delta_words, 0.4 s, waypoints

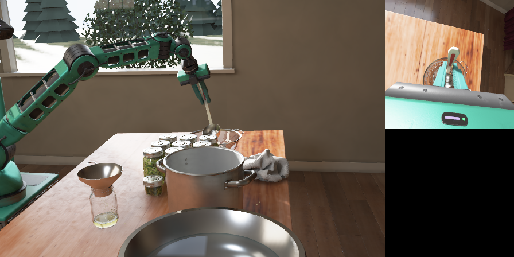R 37 394 1808, 31 87 39, 95 -26 -18, 19. Camera 622, -1 28 96, 100 4 0

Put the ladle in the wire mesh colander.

R right 15 down 61 away 19 tipaway 0 close 19
